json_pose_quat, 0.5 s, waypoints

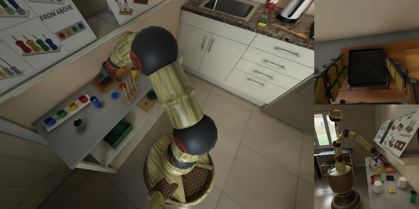R 730 38 52, 60 27 -75, 24 -96 -15, 81. Base. Camera 29 147 684, 40 -34 -85, -65 -76 0
{"arm": {"position": [0.730, 0.038, 0.052], "rotation": [0.113, -0.932, -0.086, -0.332], "gripper": 0.081}, "base": [0.000, 0.000, 0.000]}

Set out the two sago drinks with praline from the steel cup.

{"arm": {"position": [0.723, 0.031, 0.046], "rotation": [0.091, -0.940, -0.094, -0.315], "gripper": 0.076}}
